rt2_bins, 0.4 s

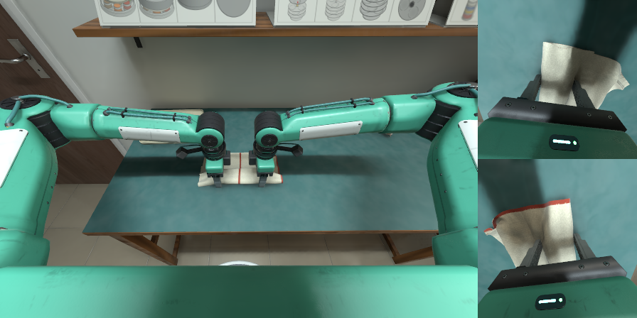R 467 -76 796, 1 0 -100, -100 -2 -1, 66. L 465 69 795, 1 -1 -100, 100 3 1, 64. Base. Head 0 50. Camera 132 0 1287, 64 0 -77, 0 -100 0

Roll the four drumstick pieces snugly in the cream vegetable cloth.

0 132 128 129 128 128 128 85 132 128 128 128 130 128 85 128 128 128 128 128
